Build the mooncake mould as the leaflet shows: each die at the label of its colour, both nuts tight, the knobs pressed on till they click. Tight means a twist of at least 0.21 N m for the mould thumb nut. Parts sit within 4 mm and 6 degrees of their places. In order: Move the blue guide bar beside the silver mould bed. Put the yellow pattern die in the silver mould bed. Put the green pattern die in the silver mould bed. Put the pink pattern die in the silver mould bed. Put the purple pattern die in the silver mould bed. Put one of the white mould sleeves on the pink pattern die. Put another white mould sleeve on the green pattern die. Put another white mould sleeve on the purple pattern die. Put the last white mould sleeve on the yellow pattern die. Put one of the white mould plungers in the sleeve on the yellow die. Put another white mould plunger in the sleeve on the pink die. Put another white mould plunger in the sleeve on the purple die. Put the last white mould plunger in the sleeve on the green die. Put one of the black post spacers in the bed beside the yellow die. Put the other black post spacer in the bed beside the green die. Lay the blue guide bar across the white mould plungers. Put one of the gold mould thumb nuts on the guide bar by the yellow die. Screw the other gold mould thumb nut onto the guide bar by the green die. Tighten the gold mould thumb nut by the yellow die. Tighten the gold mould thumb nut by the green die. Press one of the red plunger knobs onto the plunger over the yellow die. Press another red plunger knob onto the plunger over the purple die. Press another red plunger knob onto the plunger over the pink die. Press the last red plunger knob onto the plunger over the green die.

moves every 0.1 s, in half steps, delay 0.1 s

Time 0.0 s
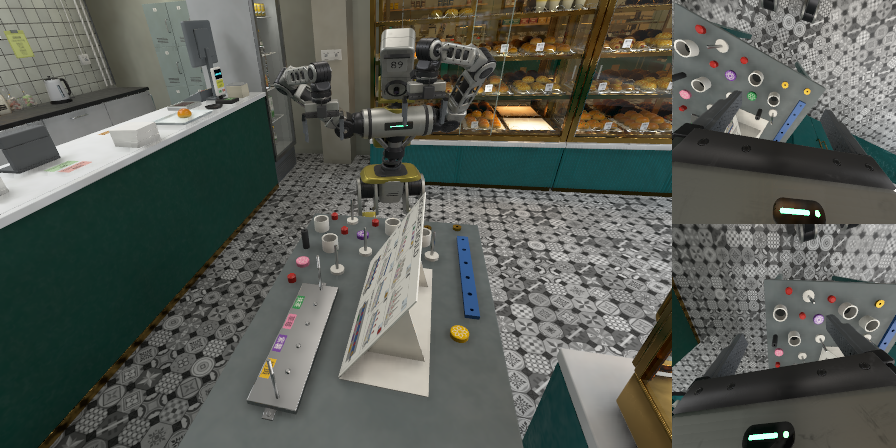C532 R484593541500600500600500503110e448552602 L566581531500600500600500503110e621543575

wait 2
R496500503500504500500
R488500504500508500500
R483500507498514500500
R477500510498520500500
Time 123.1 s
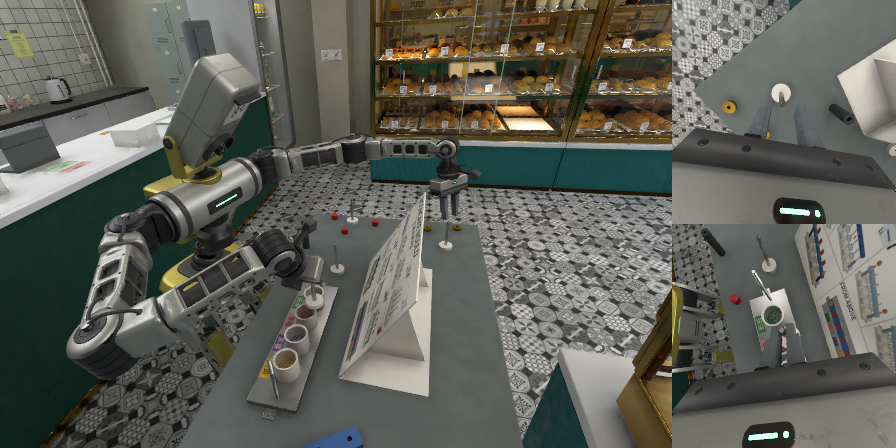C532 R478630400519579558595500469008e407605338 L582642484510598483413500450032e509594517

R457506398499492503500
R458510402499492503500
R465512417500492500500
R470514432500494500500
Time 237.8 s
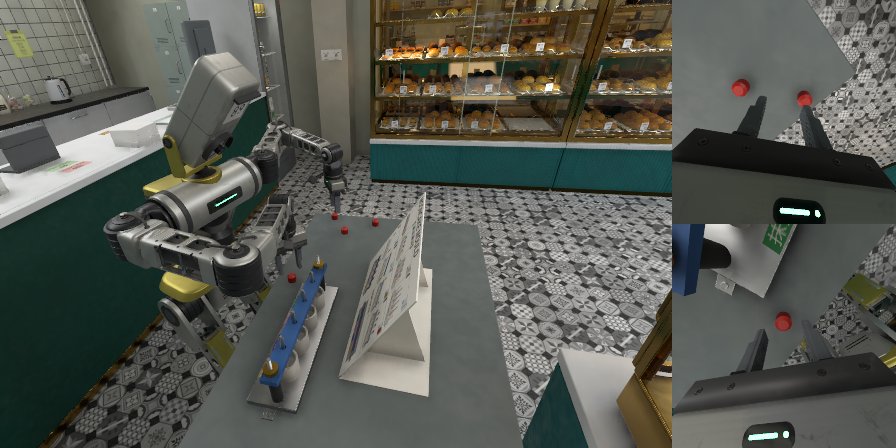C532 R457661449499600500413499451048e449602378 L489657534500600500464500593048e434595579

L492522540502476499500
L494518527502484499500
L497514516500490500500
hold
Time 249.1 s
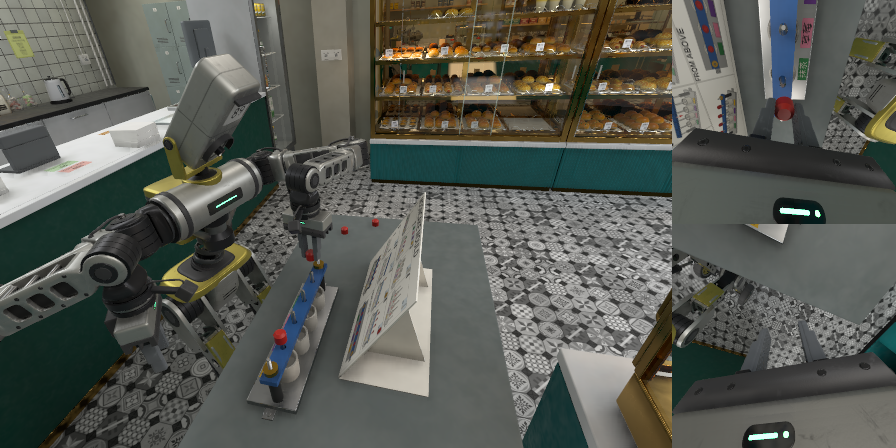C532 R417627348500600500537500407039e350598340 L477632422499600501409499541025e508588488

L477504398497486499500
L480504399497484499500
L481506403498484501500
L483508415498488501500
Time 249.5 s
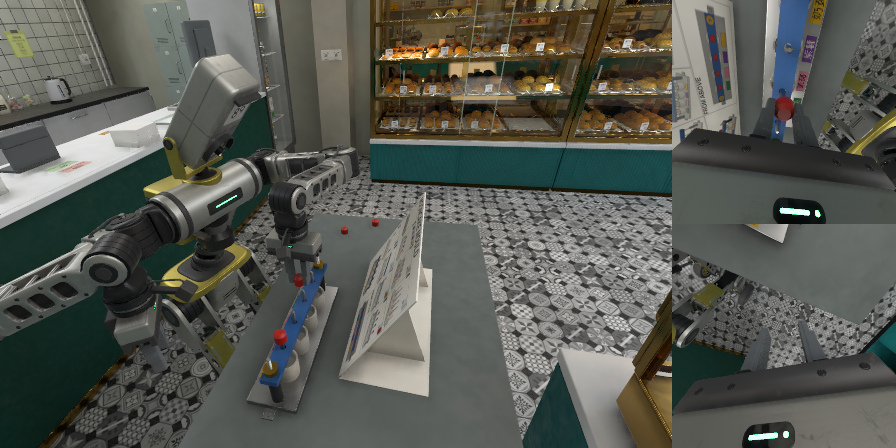C532 R417627348500600500537500407039e350598340 L472632399500600500404500529025e500587468

L486510431499490498500
L493512454
L498510475497496499500
R500500500 L501506491498498501500
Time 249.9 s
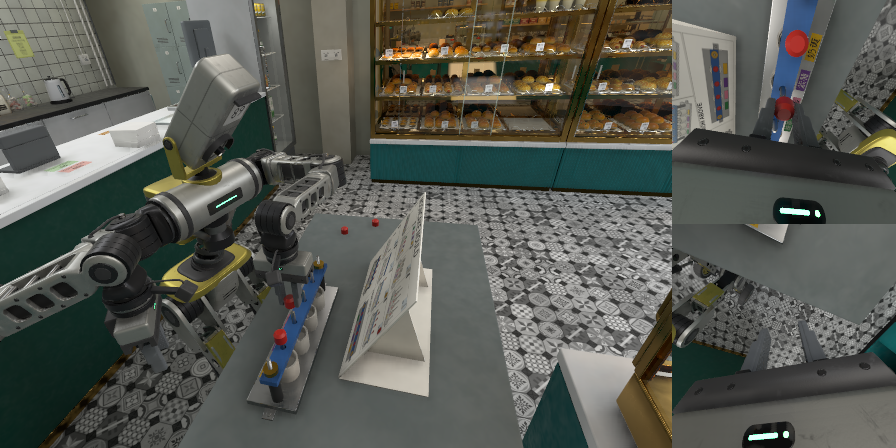C532 R417627348500600500537500407039e350598340 L469635386500600501403500523025e490587455

hold
L500500500
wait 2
L502502499
L502508499
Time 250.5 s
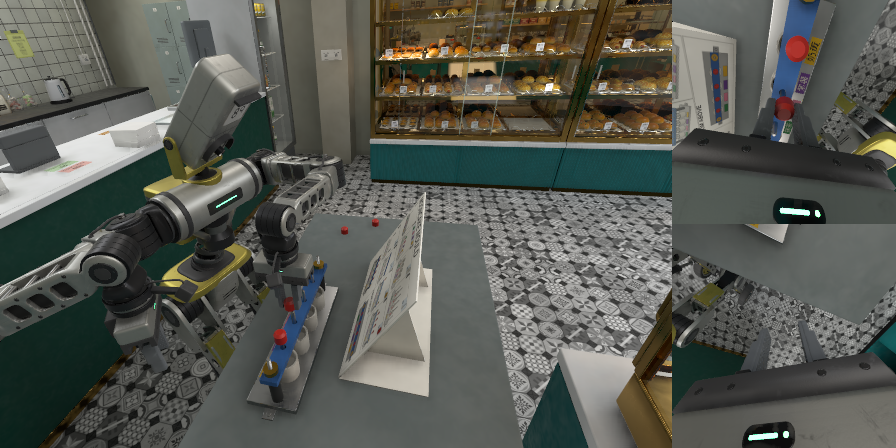C532 R417627348500600500537500407039e350598340 L469635385500600500403500523025e490588454

L503514501
L503516501
L501516502
L500514500
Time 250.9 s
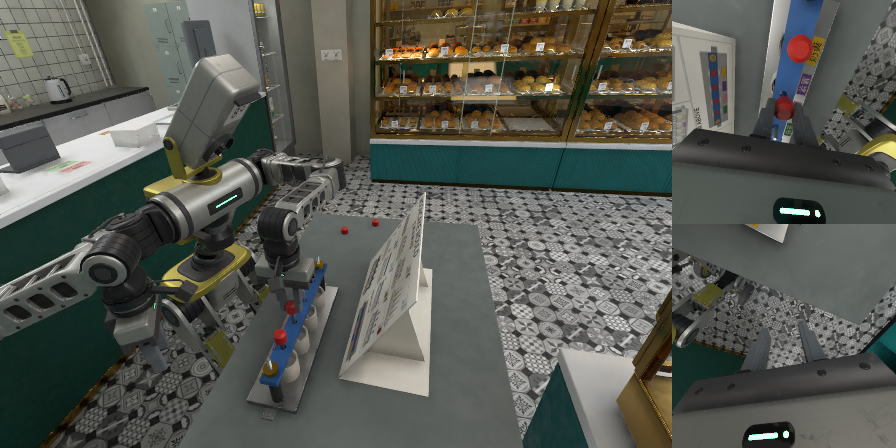C532 R417627348500600500537500407039e350598340 L469639386500600500403500523025e490590454

L500512500
L500510500
L500506500
hold
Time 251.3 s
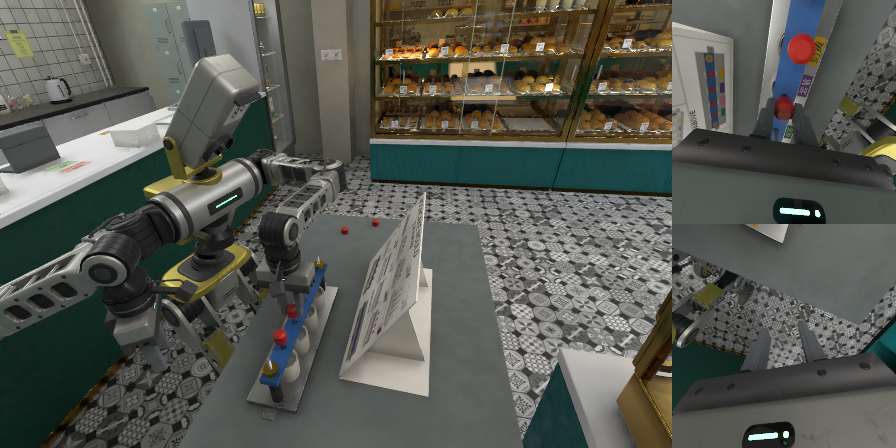C532 R417627348500600500537500407039e350598340 L469641386500600500403500523025e491590454

L500502500
hold
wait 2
L500502500
L500504500
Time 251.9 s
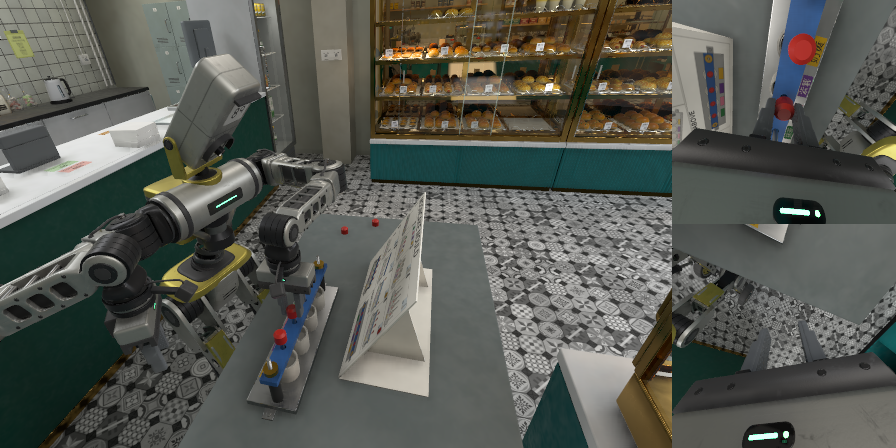C532 R417627348500600500537500407039e350598340 L469641386500600500403500523025e491591454

L500508500
L500512500
L500518500
L500522500
L500524500
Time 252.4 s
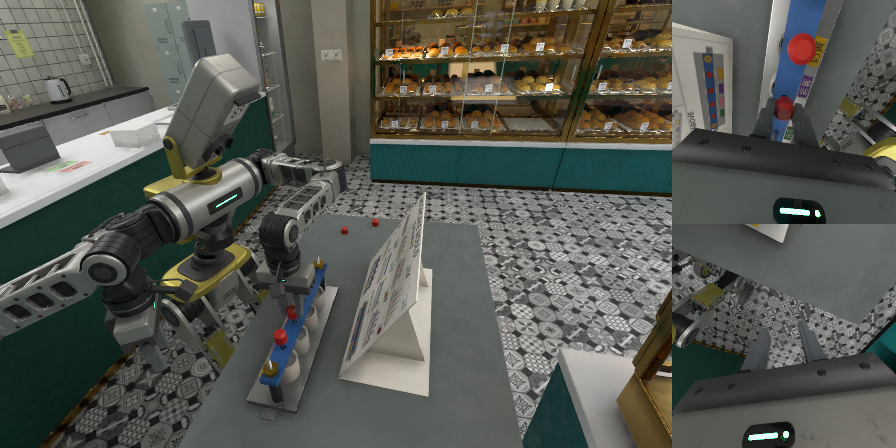C532 R417627348500600500537500407039e350598340 L469641386500600500403500523025e491591454

L500524500
L500526500
L502524499
L500520500
L500514500
L500508500
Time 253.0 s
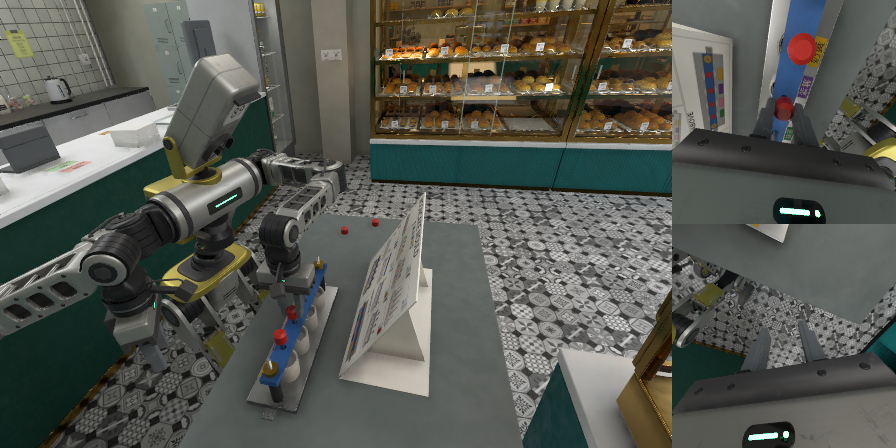C532 R416627348500600500537500407039e350598340 L469642386500600499403500523025e491591454

L500502500
hold
hold
L500502500500500500515
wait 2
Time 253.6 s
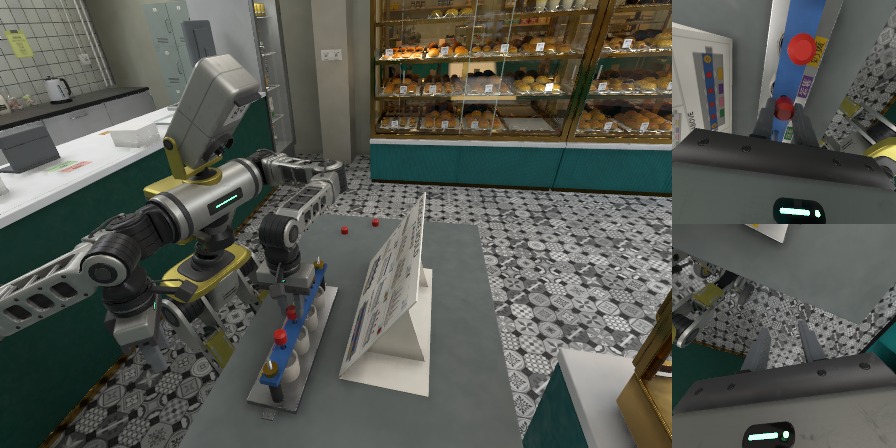C532 R417627348500600500537500407039e350598340 L469642386500600500403500523033e491591454

hold
L500494500
L500484500
L502468506
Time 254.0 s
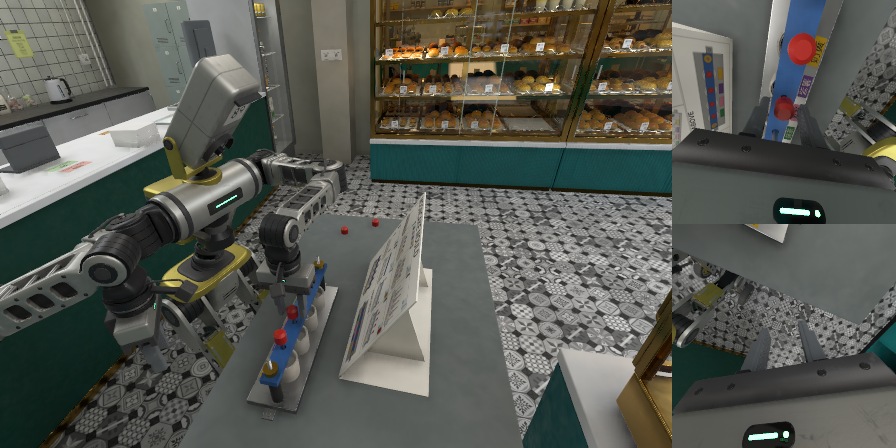C532 R417627347500600500537500407039e350598340 L469641386500600500403500523040e491591454

L504452513
L514446529
L522450548
L528462567500500500508
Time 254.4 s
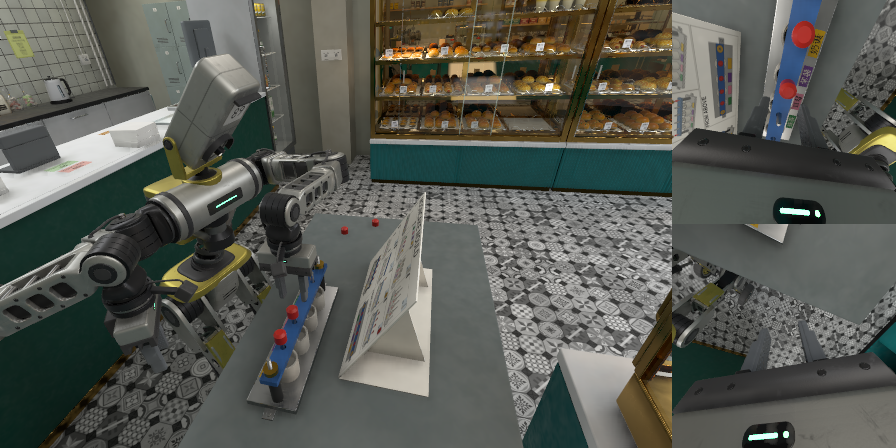C532 R417627347500600500537500407039e350598340 L471631390500600499403500523040e492586457

L534480584
L537494593
L540500596
L540502596503502501500e533500596
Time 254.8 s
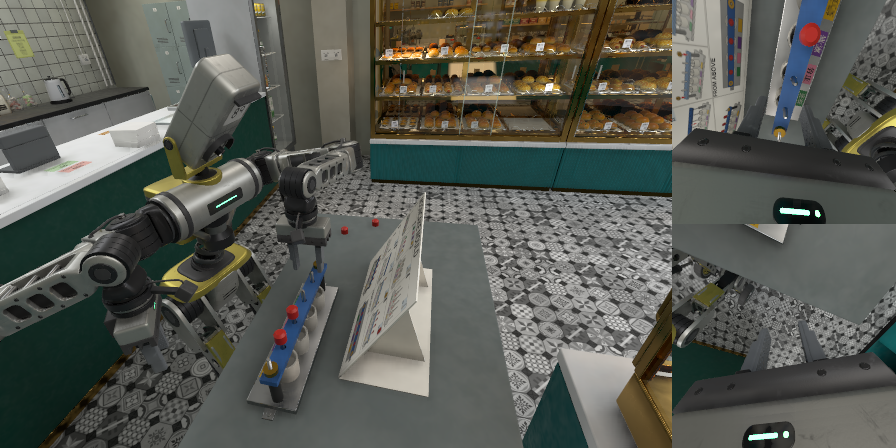C532 R417627348500600500537500407039e350598340 L479627409500600499403501523048e502584473

L540502596e526500601
L540504596e521514598
L540510596e514516603
L540516596e506518603
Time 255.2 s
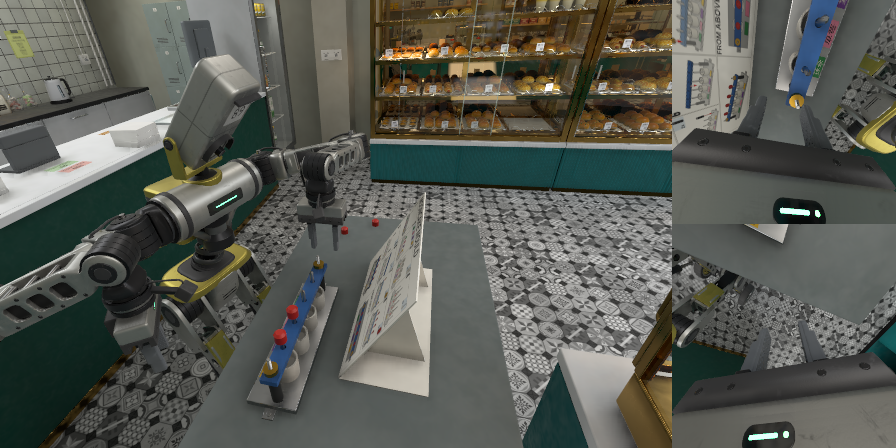C532 R417627347500600500537500407039e350598340 L488627430500600499403500523048e509586495

L537518595
L537522595
L539526595502502499500
L539526595
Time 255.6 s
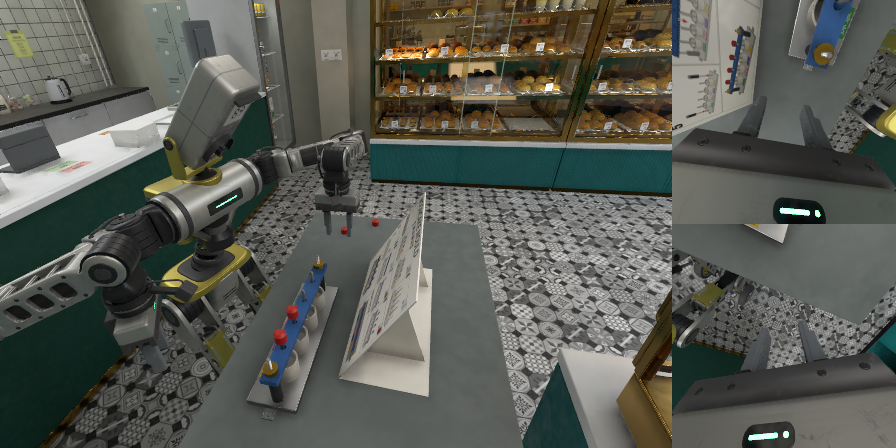C532 R417627347500600500537500407039e350598340 L496632452500600500403500524048e509590519

L538526593
L539524593
L538524593500500500500
L537524593
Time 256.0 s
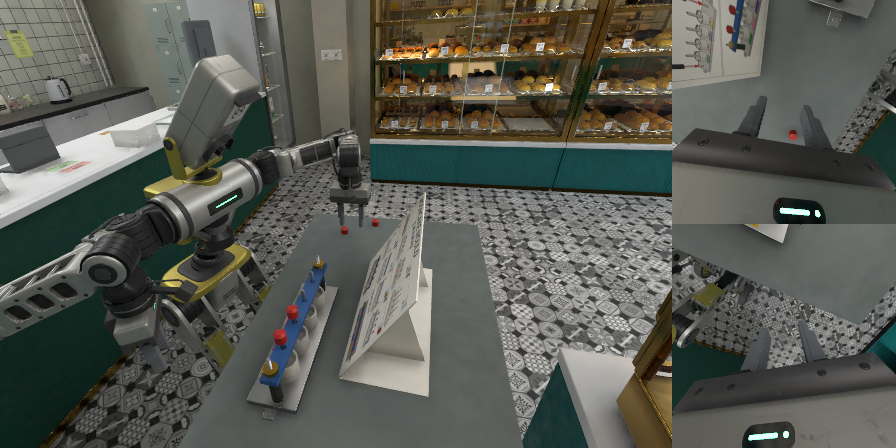C532 R417627347500600500537500407039e350598340 L505637472500600500403500524048e501596540

L539526595
L538526593
L538528593
L539528593502502499500
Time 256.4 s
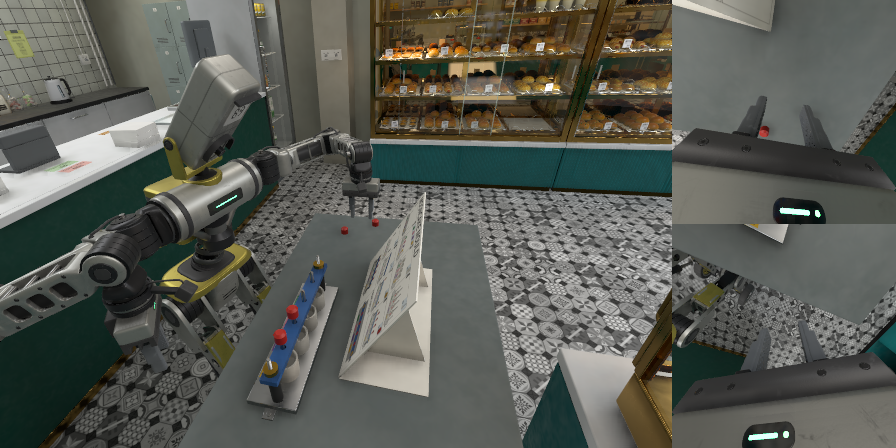C532 R417627348500600500537500407039e350598340 L514643493500600499403500524048e488600558

L539530593
L537534589
L534538584
L530544572
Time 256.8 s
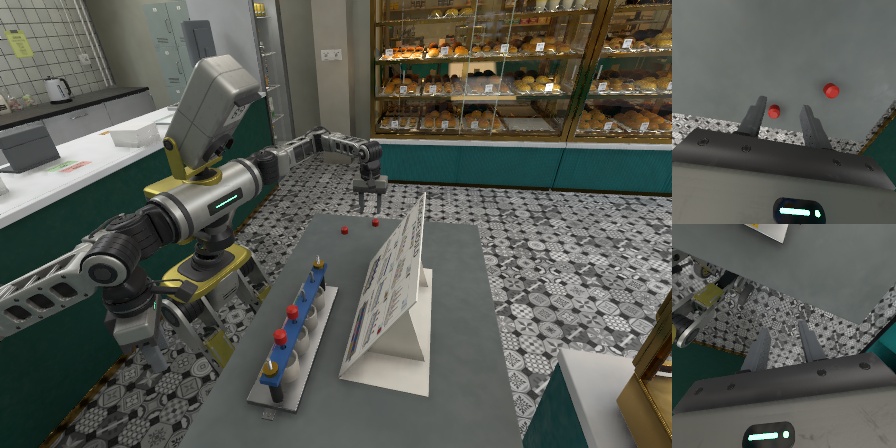C532 R417627348500600500537500407039e350598340 L522650513500600500403500525048e476600567

L522546556
L516542537
L508532518
L502520508
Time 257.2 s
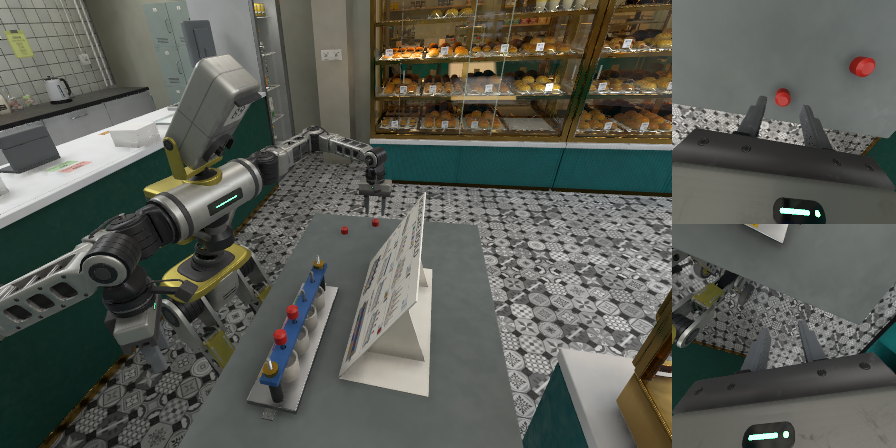C532 R417627348500600500537500407039e350598340 L527661524500600500403500525048e471600570

L501508502
hold
hold
hold
L500506500
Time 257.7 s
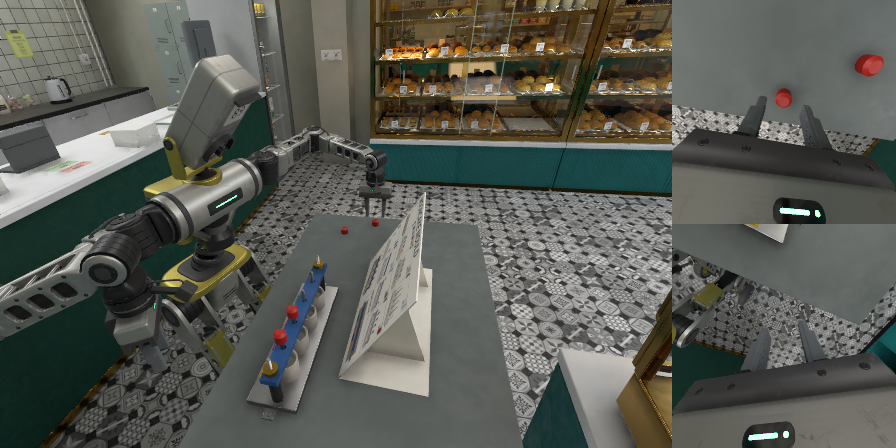C532 R417627348500600500537500407039e350598340 L527662525500600500403500525048e471600570

L500514500
L501524502
L503530501
L501532502
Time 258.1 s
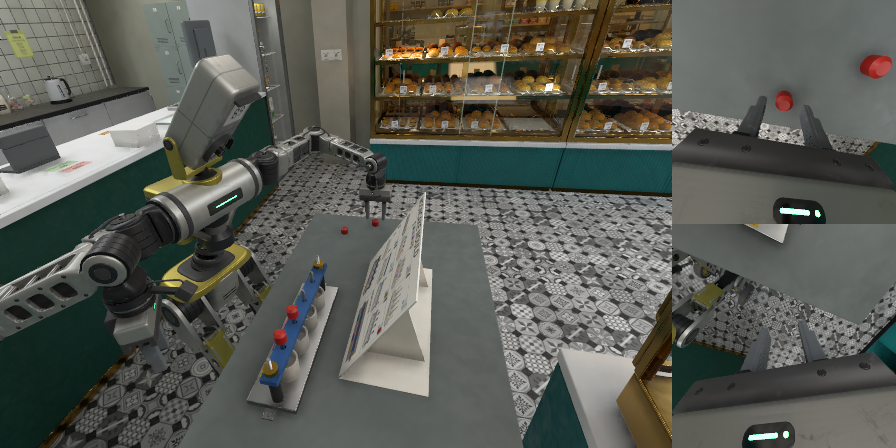C532 R417627348500600500537500407039e350598340 L527666525500600500403500525048e472600570

L500528500
L500518500
L500510500
hold
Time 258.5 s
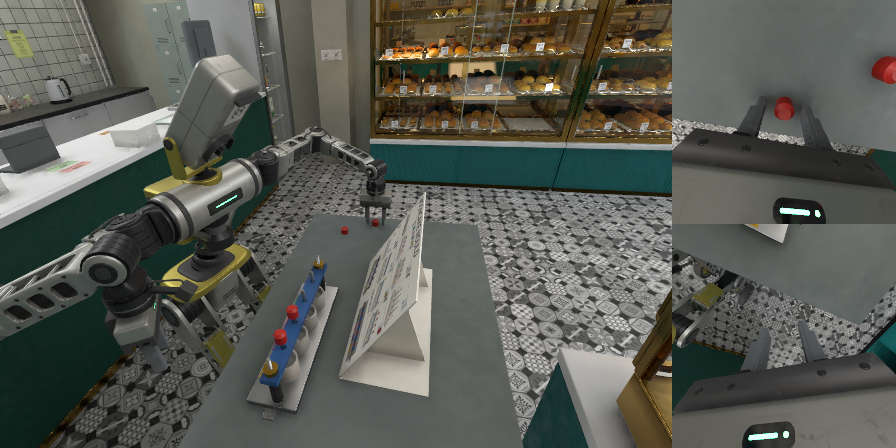C532 R417627348500600500537500407039e350598340 L527671525500600500403500525048e473601569

L500502500
L500500500500500500464
hold
hold
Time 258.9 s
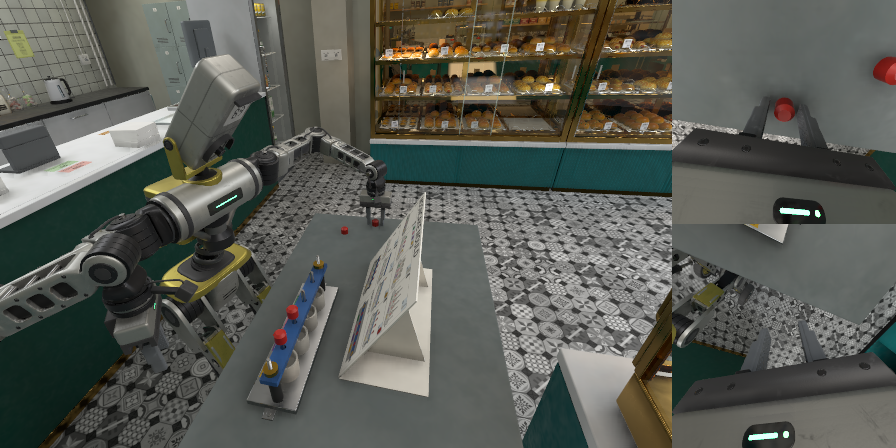C532 R417627348500600500537500407039e350598340 L527671525500600500403500525026e473601569

hold
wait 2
L499490498
L498480494
L492468482
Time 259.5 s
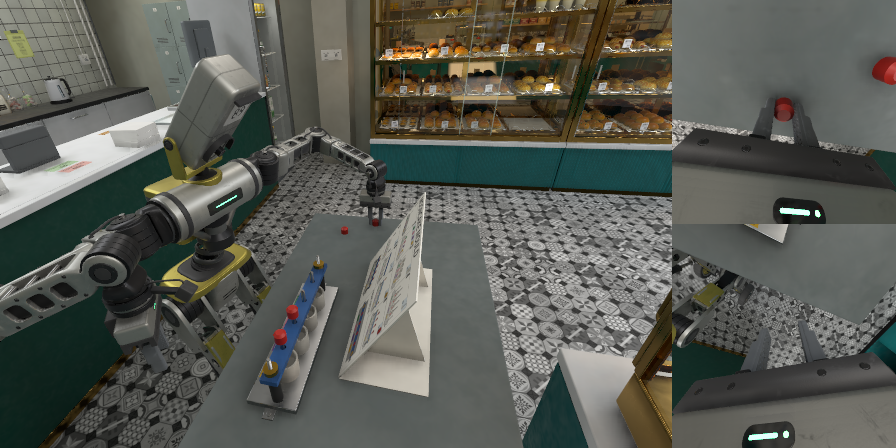C532 R417627348500600500537500407039e350598340 L527669524500600500403500525025e472600569

L484460465
L476456445
L468456428
L463458419
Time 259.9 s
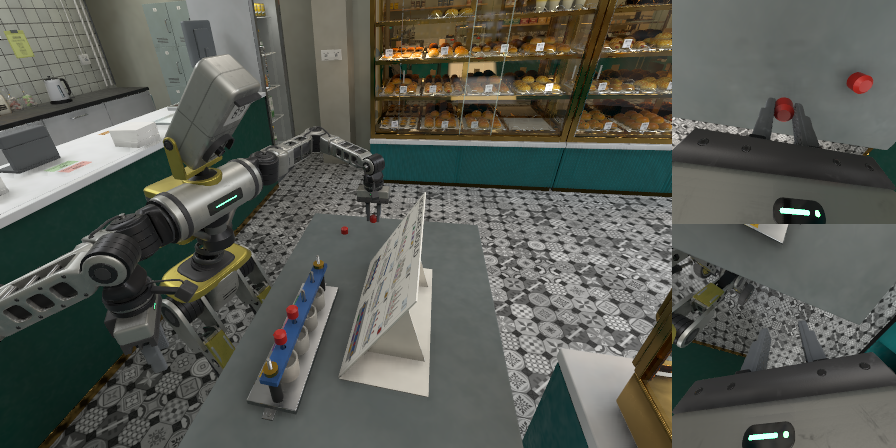C532 R417627348500600500537500407039e350598340 L524662517500600500403500525025e474600569

L462460416
Re502500499 L463462413e548498466
L463464411
L460468410
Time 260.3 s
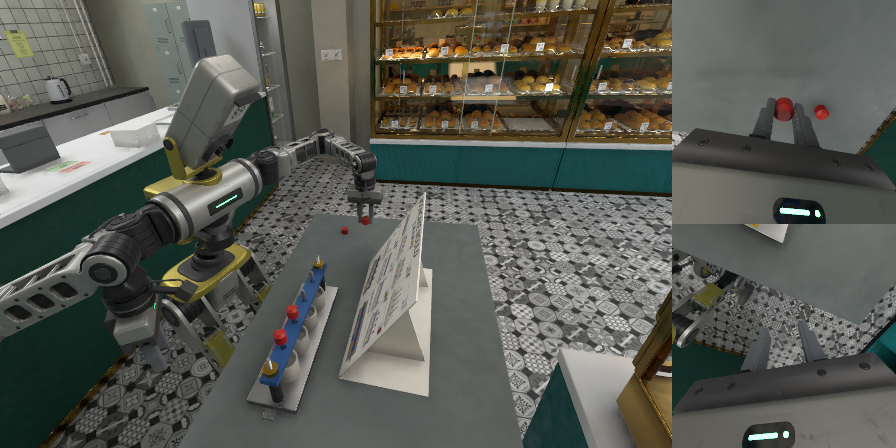C532 R417627348500600500537500407039e350598340 L515652496500600500403500525025e486600560

L458472411
L460472410498498501500
L462474409e556486425
L462474409e553478416
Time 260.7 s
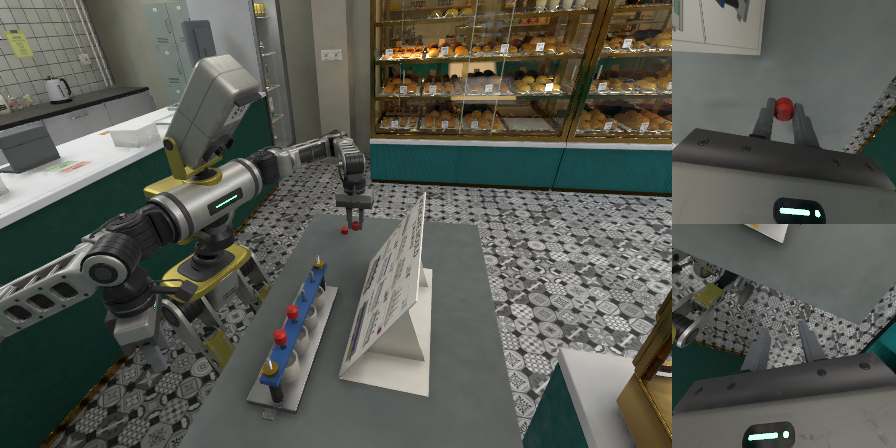C532 R417627348500600500537500407039e350598340 L505645476500600500403500524025e499599545

L460474410
L460474410
L460474410
L460474410
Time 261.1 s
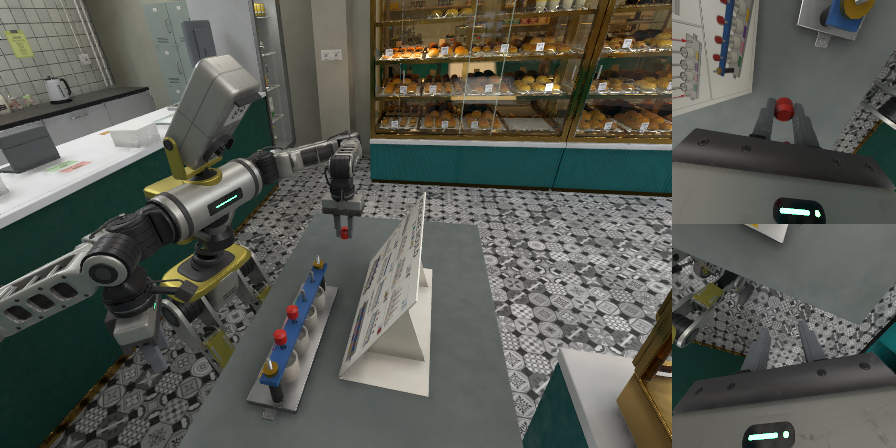C532 R417627348500600500537500407039e350598340 L497639456500600500403500524025e508594524

L460474408500498500500
L460478408
L460482408
L460488408498500501500e492480404
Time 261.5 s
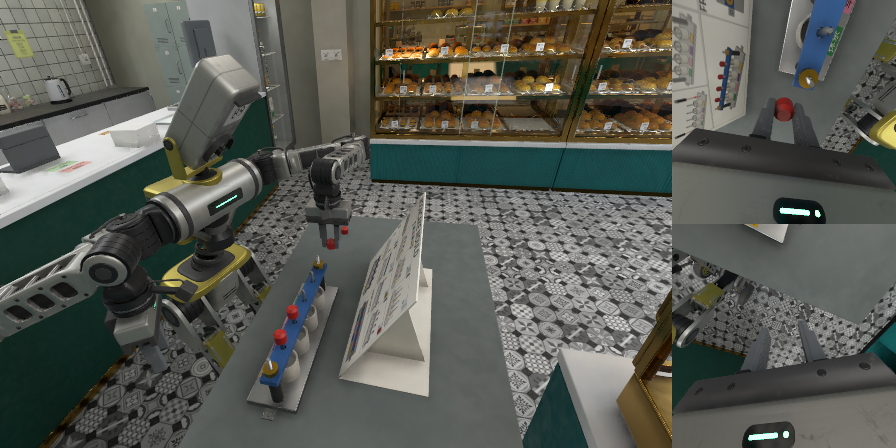C532 R417627347500600500537500407039e350598340 L487634436500600501403500523025e510590500

L460494408
L462498407
L462502409
L466506423
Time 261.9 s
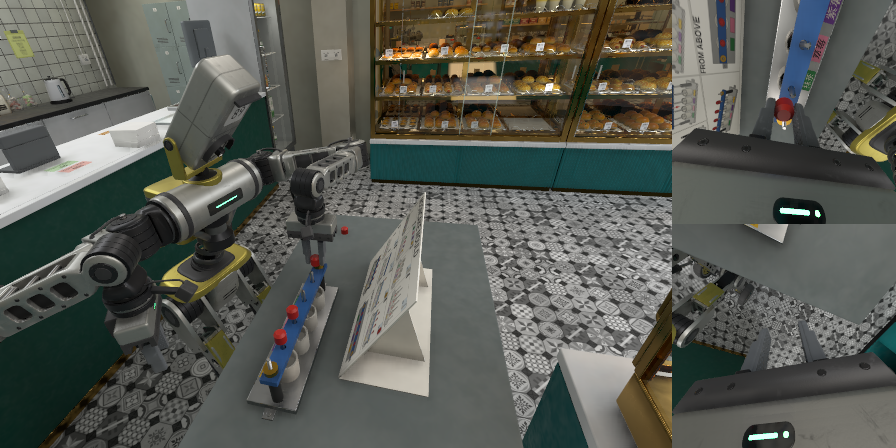C532 R417627348500600500537500407039e350598340 L479633418500600501403500523025e507588483

L473508437
L483510459
L491508478
L497504490
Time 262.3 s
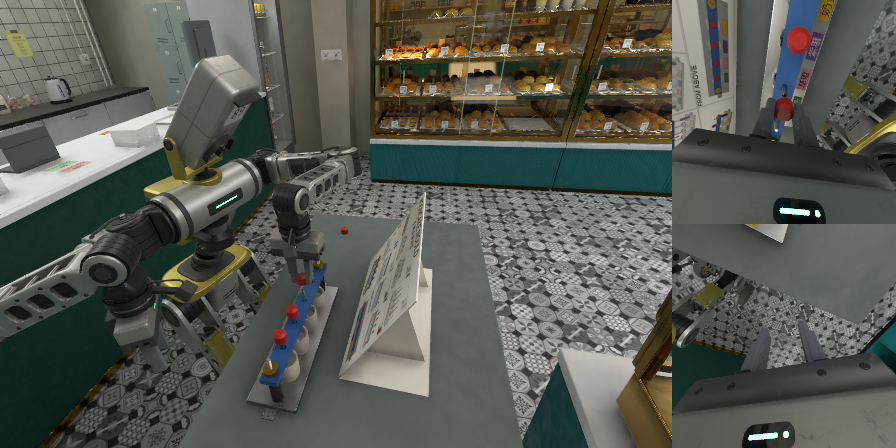C532 R417627347500600500537500407039e350598340 L473635403500600500403500523025e500588469

hold
hold
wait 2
L500504500
L502508499
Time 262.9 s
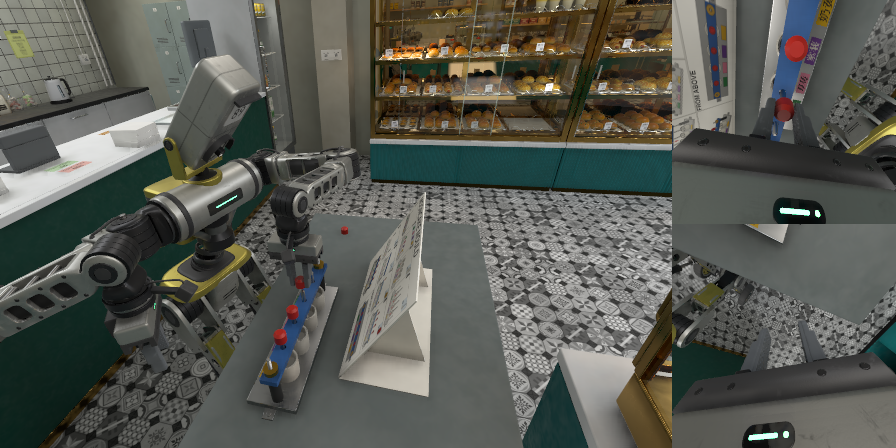C532 R417627348500600500537500407039e350598340 L473635402500600500403500523025e500588469

L502514499
L502516499
L500516500
L500514500
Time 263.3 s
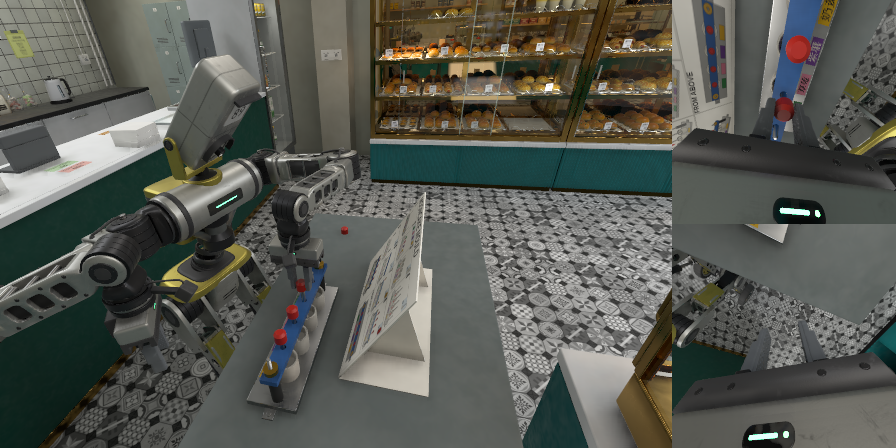C532 R417627347500600500537500407039e350598340 L473638402500600500403500523025e501590469

L502512499
L502510499
L500506500
hold
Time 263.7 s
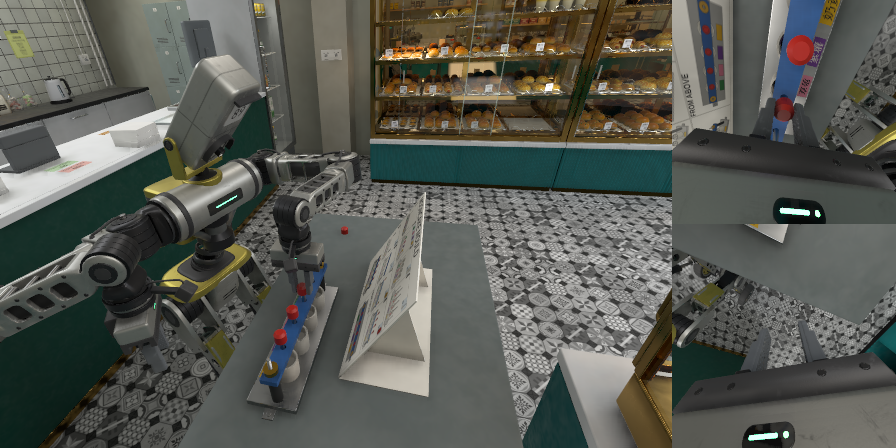C532 R417627348500600500537500407039e350598340 L473640402500600500403500523025e501591469

L500502500
hold
hold
hold
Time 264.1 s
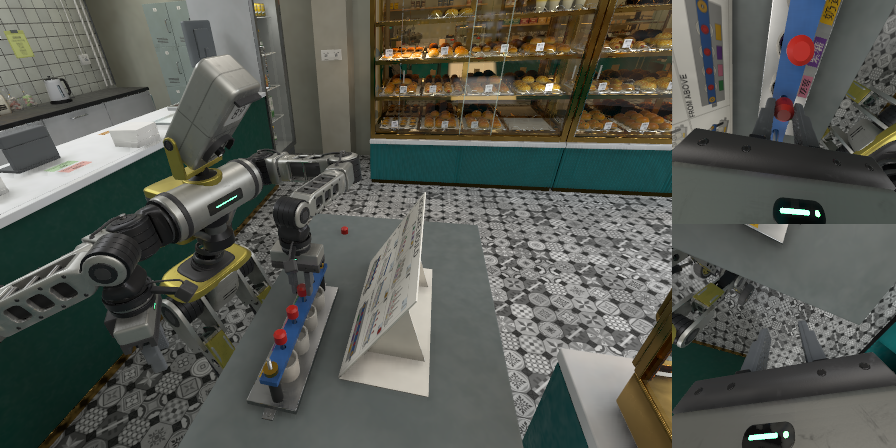C532 R417627348500600500537500407039e350598340 L473641402500600500403500523025e501591469

L500502500
L500506500
L500508500
L500512500
L500516500
L501522502
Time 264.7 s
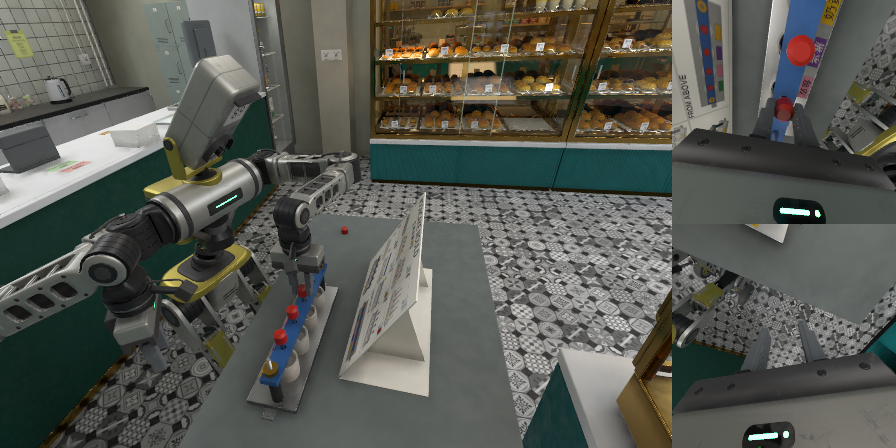C532 R417627348500600500537500407039e350598340 L473641402500600500403500523025e501591469

L501524502
L500524500
L500526500
L500524500
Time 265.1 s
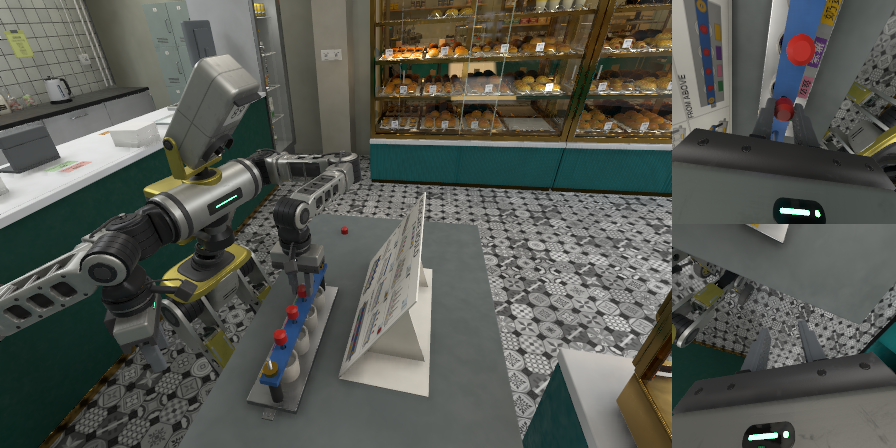C532 R416627348500600500537500407039e350598340 L473642402500600499403500523025e501592469

L501520502
L501514502
L500508500
L500502500
hold
